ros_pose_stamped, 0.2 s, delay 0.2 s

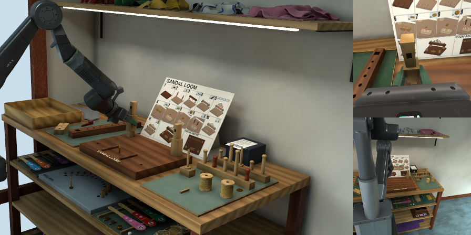R 728 -111 98, 82 0 -57, 0 -100 0, 33. Base. Camera -390 -1562 626, 67 70 -26, 73 -68 5
pose: {position: {x: 0.7280, y: -0.1106, z: 0.0978}, orientation: {x: 0.885, y: 0.000, z: 0.466, w: 0.001}}
gripper: {position: 0.0333}
base: {forward: 0.0000, left: 0.0000, turn_left: 0.000}

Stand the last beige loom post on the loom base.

pose: {position: {x: 0.7341, y: -0.1114, z: 0.0981}, orientation: {x: 0.891, y: -0.001, z: 0.454, w: -0.001}}
gripper: {position: 0.0000}
